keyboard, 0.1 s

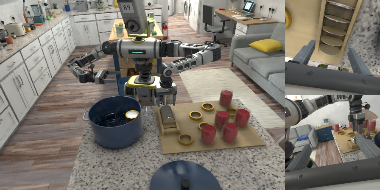R -197 536 1096, 100 0 -8, -8 -1 -100, 104. L 94 644 930, 1 100 0, -100 1 -7, 77. Base. Camera 1664, -3 53 85, 100 7 0

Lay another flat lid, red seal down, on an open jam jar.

L> f11 s1
